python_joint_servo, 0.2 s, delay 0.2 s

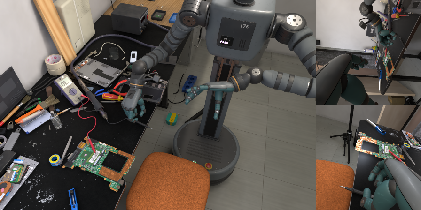R joints -19 23 24 118 40 -65 14, 375 -307 42, 13 30 -95, 96 -29 3, 8, tips 17 30 107, 18 63 107, 7 43 74, -10 40 66, -21 39 59. L joints 71 43 -96 137 6 -41 21, 370 -54 197, 70 -26 -67, 9 96 -28, 96, tips 12 14 122, 21 -106 124, 4 -106 126, -13 -107 122, -38 -123 85. Torso joints 711. Camera 1020 -11 907, -64 -21 -74, -32 95 1
right.servo_j([-0.325, 0.409, 0.418, 2.053, 0.698, -1.128, 0.236])
right.gripper.move(0.008)
right.move_thumb(0.017, 0.030, 0.107)
right.move_index(0.018, 0.063, 0.107)
right.move_middle(0.007, 0.043, 0.074)
right.move_ring(-0.010, 0.040, 0.066)
right.move_little(-0.021, 0.039, 0.059)
left.servo_j([1.235, 0.751, -1.684, 2.392, 0.102, -0.720, 0.361])
left.gripper.move(0.096)
left.move_thumb(0.012, 0.014, 0.122)
left.move_index(0.021, -0.106, 0.124)
left.move_middle(0.004, -0.106, 0.126)
left.move_ring(-0.013, -0.107, 0.122)
left.move_little(-0.038, -0.123, 0.085)
torso.move(0.711)

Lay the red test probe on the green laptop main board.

right.servo_j([-0.351, 0.402, 0.416, 2.051, 0.712, -1.103, 0.207])
right.move_middle(0.006, 0.043, 0.073)
right.move_little(-0.021, 0.040, 0.059)
left.move_little(-0.038, -0.123, 0.084)
